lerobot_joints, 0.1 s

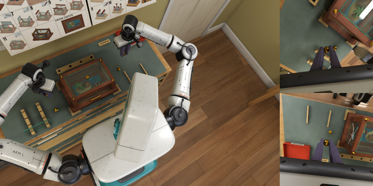R joints 101 42 -87 89 -82 99 -138, 504 -226 189, 0 0 -100, -10 99 0, 19. L joints 112 47 -110 102 -76 84 12, 459 233 139, 0 0 -100, -65 -76 0, 18. Torso joints 384. Base. Camera -20 146 1237, 24 -30 -92, -45 -87 17
{"right_j1.pos": 100.5, "right_j2.pos": 41.7, "right_j3.pos": -87.4, "right_j4.pos": 88.7, "right_j5.pos": -82.3, "right_j6.pos": 99.5, "right_j7.pos": -138.2, "right_grip.pos": 15, "left_j1.pos": 111.8, "left_j2.pos": 47.3, "left_j3.pos": -109.6, "left_j4.pos": 102.4, "left_j5.pos": -76.2, "left_j6.pos": 83.9, "left_j7.pos": 11.6, "left_grip.pos": 14, "t1.pos": 384.1, "forward.pos": 0.0, "left.pos": 0.0, "turn_left.pos": 0.0}

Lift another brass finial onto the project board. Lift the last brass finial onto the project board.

{"right_j1.pos": 97.8, "right_j2.pos": 46.4, "right_j3.pos": -88.7, "right_j4.pos": 91.5, "right_j5.pos": -84.3, "right_j6.pos": 97.0, "right_j7.pos": -135.0, "right_grip.pos": 0, "left_j1.pos": 107.4, "left_j2.pos": 47.0, "left_j3.pos": -113.4, "left_j4.pos": 103.4, "left_j5.pos": -80.6, "left_j6.pos": 77.4, "left_j7.pos": 12.5, "left_grip.pos": 0, "t1.pos": 383.3, "forward.pos": 0.0, "left.pos": 0.0, "turn_left.pos": 0.0}
